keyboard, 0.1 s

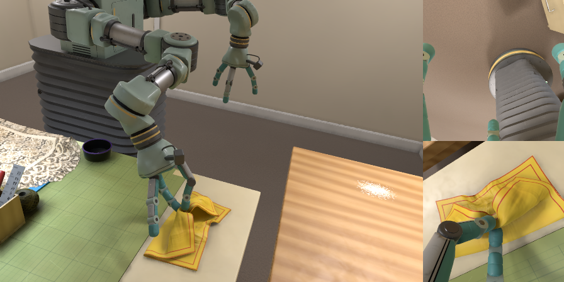R -15 471 521, 50 82 -27, -86 43 -28, 68, tips 0 -6 145, 95 55 129, -8 8 145. L 111 396 1026, 0 100 0, -30 0 -96, 142, tips 0 82 147, 71 -41 147, -71 -41 147. Camera 1273, 5 50 86, 99 -10 0

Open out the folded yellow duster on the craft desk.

R> a8 r1 w2 k1 l4 x15
